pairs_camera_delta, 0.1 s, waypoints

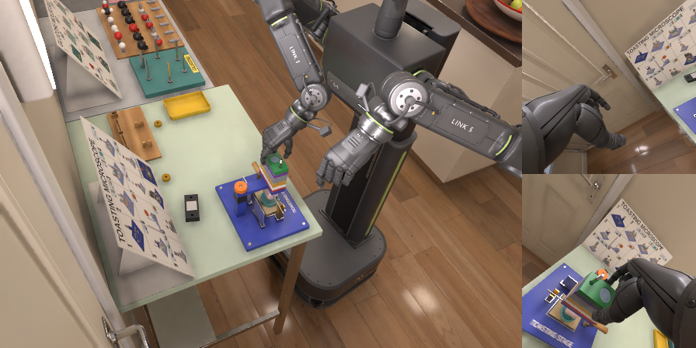R 36 -40 1126, -8 64 77, -91 27 -32, 35, tips 12 6 105, 12 71 105, 6 36 61, -9 34 54, -19 33 48. L 141 7 828, -6 64 76, 84 -38 39, 33, tips 13 -8 105, 12 -70 105, 5 -37 62, -9 -34 56, -18 -33 50. Base. Camera 1046, 6 -64 -76

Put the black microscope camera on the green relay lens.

R: position x=+2 y=-27 z=-32 rotation rx=-0.3 ry=+0.5 rz=-0.4 grip=+1 thumb thumb_x=+0 thumb_y=+0 thumb_z=+0 index index_x=+0 index_y=+0 index_z=+0 middle middle_x=+0 middle_y=+0 middle_z=+0 ring ring_x=+0 ring_y=+0 ring_z=+1 little little_x=+1 little_y=+0 little_z=+1 | L: position x=+0 y=-1 z=+0 rotation rx=-0.1 ry=+0.0 rz=+0.0 grip=-1 thumb thumb_x=+0 thumb_y=+0 thumb_z=+0 index index_x=+0 index_y=+0 index_z=+0 middle middle_x=+0 middle_y=+0 middle_z=+0 ring ring_x=+0 ring_y=+0 ring_z=+0 little little_x=+1 little_y=+0 little_z=-1 | base forward=+0 left=+0 turn_left=+0.0
